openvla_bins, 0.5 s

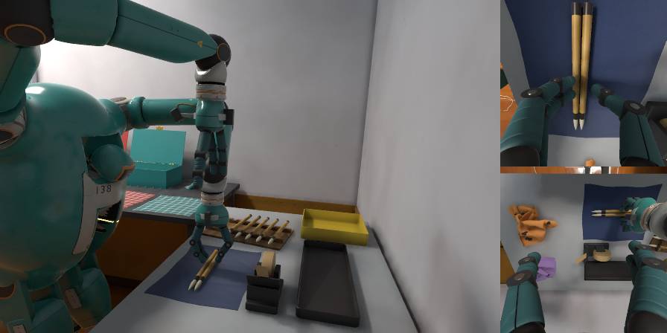R -83 15 657, -4 99 17, 15 -16 98, 126, tips 0 -75 146, 12 74 147, -12 74 147. L -104 240 863, -4 99 15, 98 7 -19, 22, tips 0 20 146, 12 -19 147, -12 -19 147. Base. Camera 420, 5 -99 -17

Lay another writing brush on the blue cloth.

128 128 128 128 128 128 255 128 128 128 128 128 128 128 128 128 135 103 152 129 133 128 45 128 128 128 128 128 128 128 128 128 128 128 128
